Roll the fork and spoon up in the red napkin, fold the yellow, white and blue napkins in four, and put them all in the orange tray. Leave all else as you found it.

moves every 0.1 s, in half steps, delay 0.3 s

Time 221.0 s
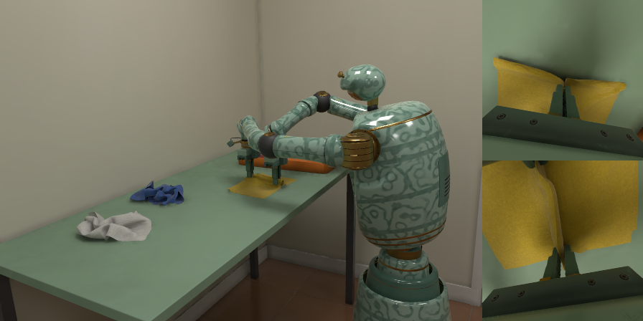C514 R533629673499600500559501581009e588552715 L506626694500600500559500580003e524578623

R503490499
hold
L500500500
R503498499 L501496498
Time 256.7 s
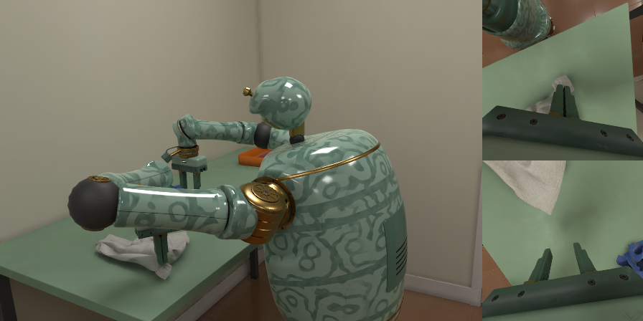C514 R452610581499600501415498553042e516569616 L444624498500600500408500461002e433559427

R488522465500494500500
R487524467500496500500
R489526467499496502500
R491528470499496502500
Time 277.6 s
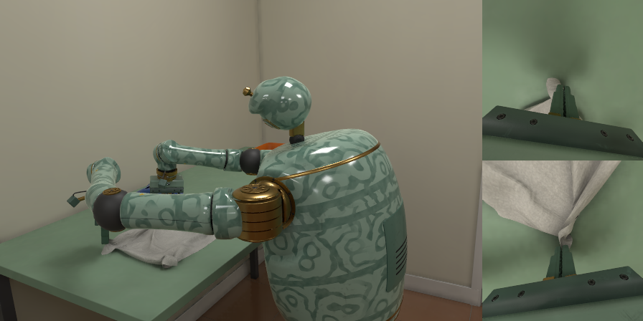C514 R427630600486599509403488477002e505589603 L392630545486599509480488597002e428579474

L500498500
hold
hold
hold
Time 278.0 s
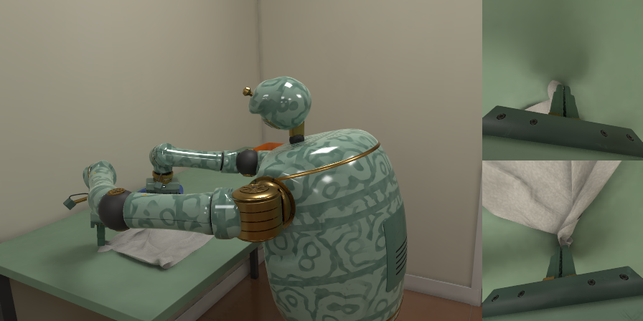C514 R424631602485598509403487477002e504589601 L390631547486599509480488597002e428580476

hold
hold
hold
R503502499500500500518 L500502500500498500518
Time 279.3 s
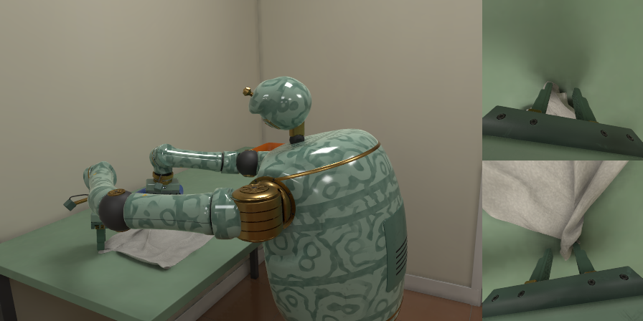C514 R424631602485598509403487477040e504589601 L389631547486599509479488597040e428580476

R514446502497512497500 L507446492499490497500
R524450497494522494500 L521450488496478492500
R540452487492526491500 L536452480495472488500e500458487
R555454479492528491500 L551452472495472488500
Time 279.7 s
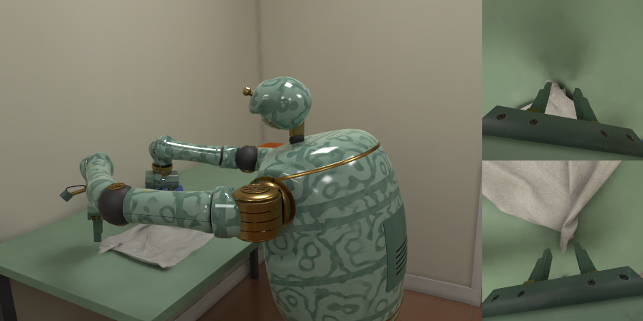C514 R425622604485598509403487479043e504583602 L388623546486599509478488597043e428574476

R563454474492528491500 L561454465495472488500
R567456469492528491500 L568454463495472488500
R565464466490528491500 L566462464495474488500
R563468465490528491500 L563468467495474488500
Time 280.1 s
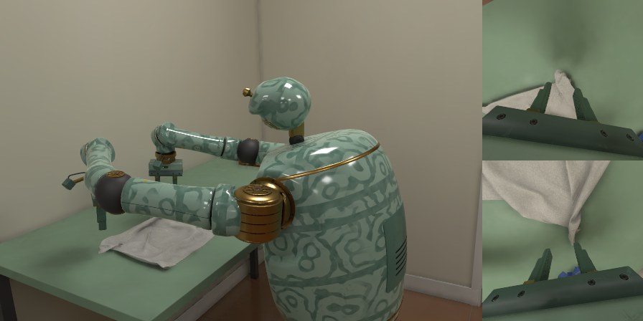C514 R434612600492600505400492498043e508578608 L397613541492600504459493591043e428566471

R556474467494526494500 L560476475497472491500
R551478470497526497500 L559480481497472495500
R547482471498526499500 L559482485499474497500
R547484471498528499500 L560484490501474498500
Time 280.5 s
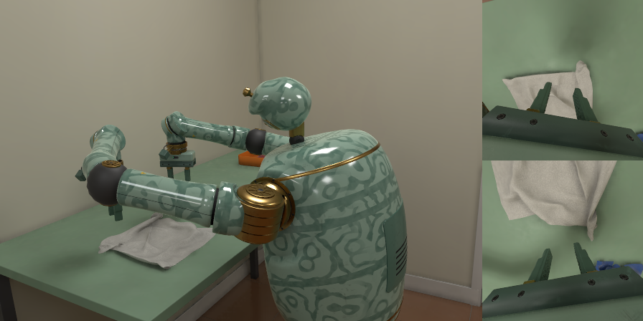C514 R448605593499600500402499520043e515570615 L411605534499600500440499580043e428559463

R547486471499526497500 L561486494501474498500
R548488469501526498500 L564488497501474498500
R547492471500526500500 L565490501498474499500
R542494473498524499500 L560494502498476499500
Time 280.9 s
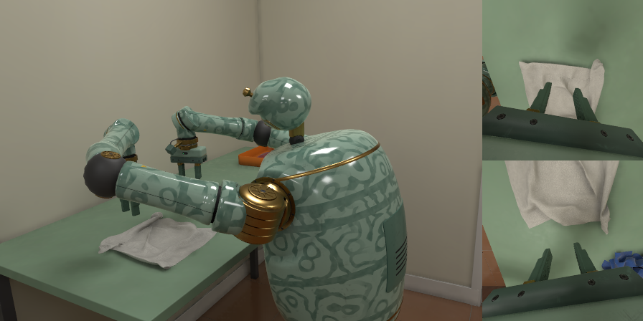C514 R458601587500600500408500539043e521564619 L423602532500600500425500567043e429553459

R526496483498516499500 L539496502500486500500
R511498493 L515498498501494498500
hold
hold
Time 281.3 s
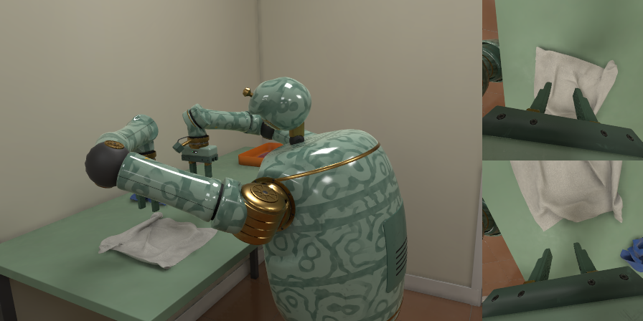C514 R466600582500600500415500553043e525560621 L434600532500600500416500554043e431548459

R502520488500490500500 L506520489
R503540476500480500500 L512540476
R503550470500476500500e484548499 L512550468
R505548472500476500500 L513548466
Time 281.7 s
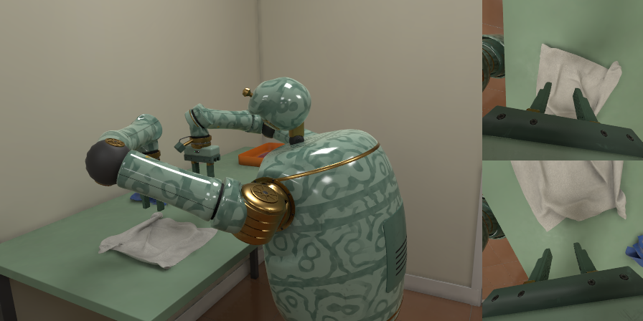C514 R466602581500600500414500552043e525561621 L435602531500600500415500553043e431549458

R506550473500476500500 L515550467
R505548470500476500500 L514550469
R503548470500476500500 L513548471
R504546474500478500500 L512544470
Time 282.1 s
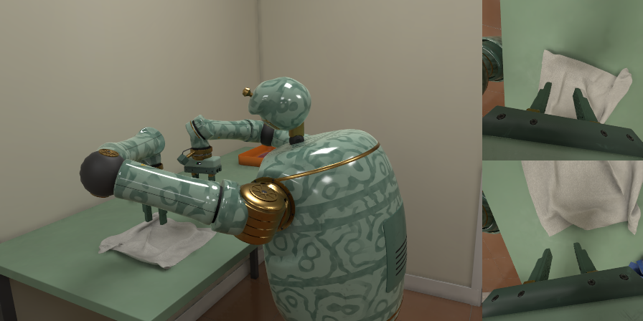C514 R467612575500600500407500536043e522570621 L438612524500600500415500553043e429555452

R505528485500486500500 L509528480
R502508492
hold
hold
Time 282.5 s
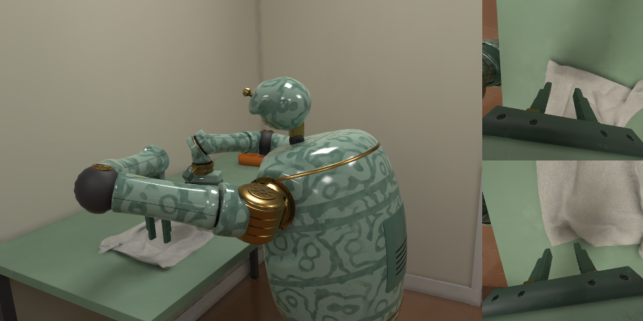C514 R467621570500600500402500522043e520578619 L440621519500600500415500553043e428560447

R501516496 L502516494
R500532494 L505532491
R500540492 L503540490
R502538494 L502536492
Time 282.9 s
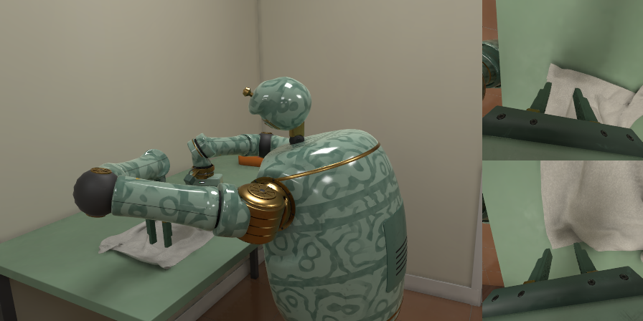C514 R467622570500600500402500521043e519578619 L440622519500600500415500553043e428561447

R503534497 L503534497
R503530499 L503530499
R500522500e503526497 L501522498
R500514500 L501514498
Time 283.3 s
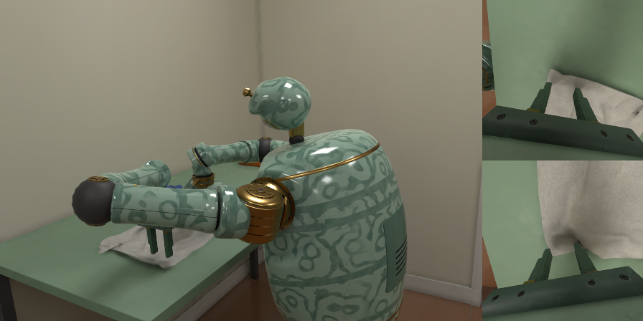C514 R467630568500600500402500521043e519584618 L441630517501600500415500553043e427566446

L502506501499500502497
R503504499500500500497 L502504501
hold
L501500498
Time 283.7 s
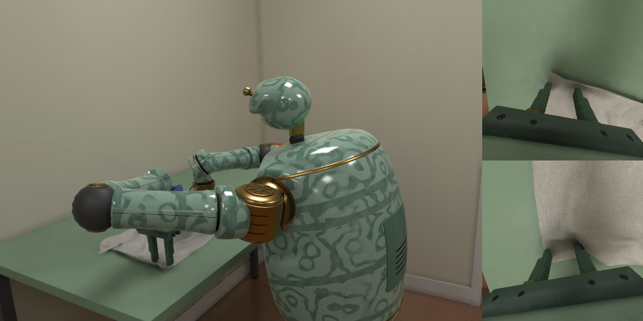C514 R467634568500600500402500522043e520588618 L441634517500600500415500553043e427568446

hold
hold
L500500500500500500503
hold
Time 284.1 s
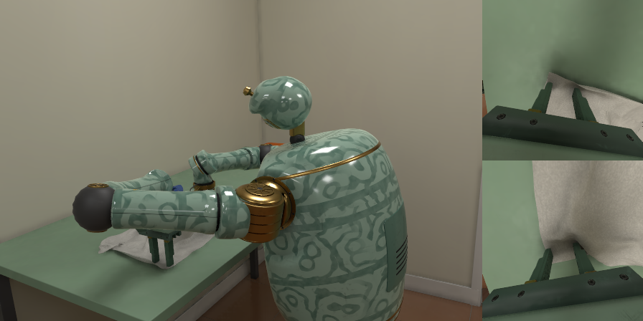C514 R467634568500600500402500522040e520588618 L441635517500600500415500553040e427568446

R502502501500500500503
L502500501500500500497
R500502500500500500497
hold
R502502501500500500496
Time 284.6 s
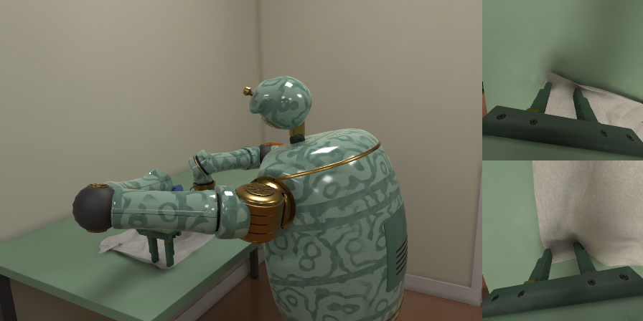C514 R467634568500600500402500521043e520588618 L441635517500600500415500553040e427568447

hold
hold
R500502500500500500494 L501500498500500500503
hold
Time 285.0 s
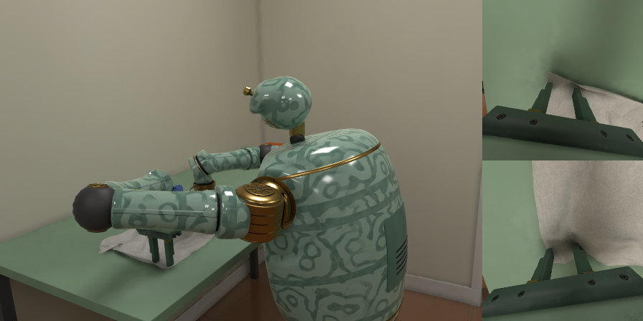C514 R467634568500600500402500521036e520588618 L441635517500600500415500553040e427568447

R500502500500500500495
L500500500500500500497
R503502499500500500495 L500500500500500500490
hold
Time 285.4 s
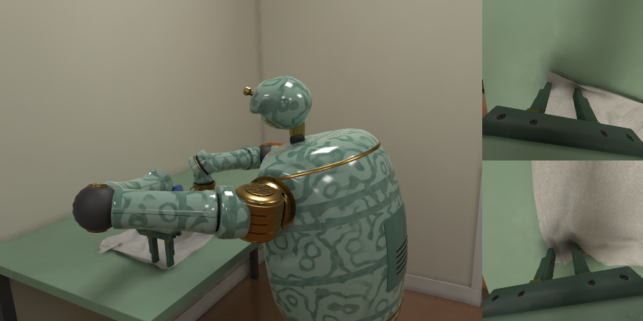C514 R467634568500600500402500521026e520588618 L441635517500600500415500553043e427568446

L500500500500500500509
R500504500
R500504500500500500494
hold
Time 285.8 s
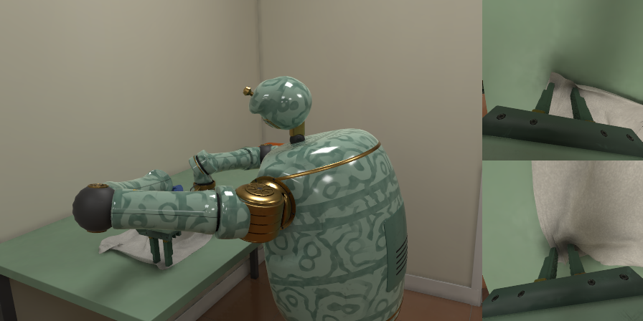C514 R467634568500600500402500521021e520588618 L441635517500600500415500553042e427568446

R502504501500500500495
hold
hold
R500504500501500498497
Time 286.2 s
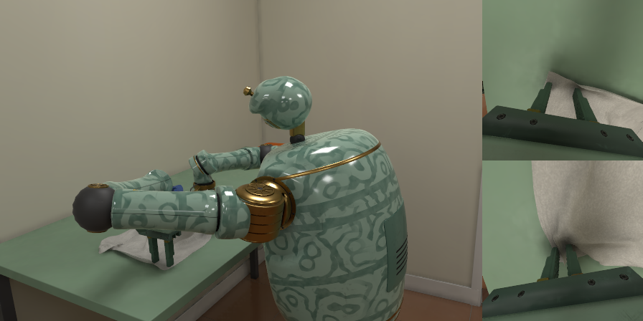C514 R467634568499600500402500521009e520588618 L441635517500600500415500553042e427568446

hold
R502504501500500500505
hold
R502504501500500500495
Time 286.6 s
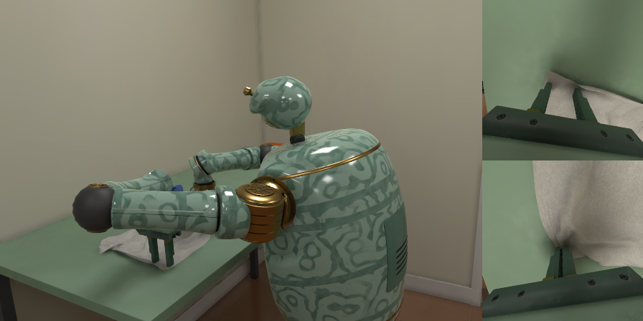C514 R467634568500600500402500521003e519588618 L441635517500600500415500553042e427568446

hold
hold
hold
hold
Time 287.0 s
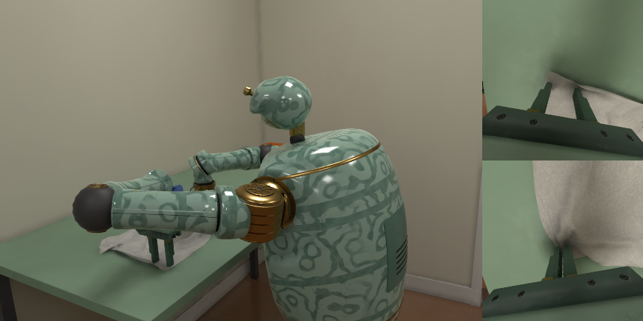C514 R467634568500600500402500521002e520588618 L441635517500600500415500553042e427568446

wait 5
R503502499500504500500 L496500492
R504502499500508500500 L492500485
R506502500500510500500 L491500482
R506500500501510498500 L489500482
R506500500501510498500 L489500482
R504500499500510500500 L489500482
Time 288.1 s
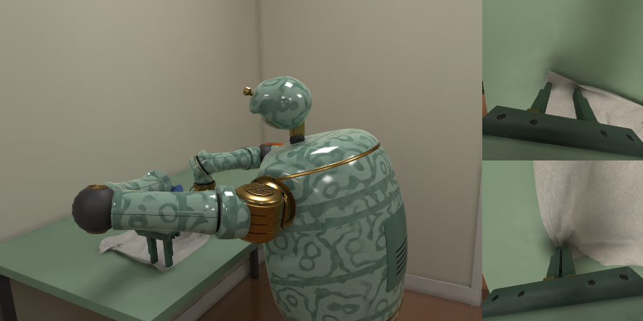C514 R468634568499600499403500525002e520588619 L439635515500600500415500553042e427568444

R504498499500510500500 L491500482
R504498499500510500500 L491500482
R504498499500510500500 L491500482
R504498499500510500500 L490500480
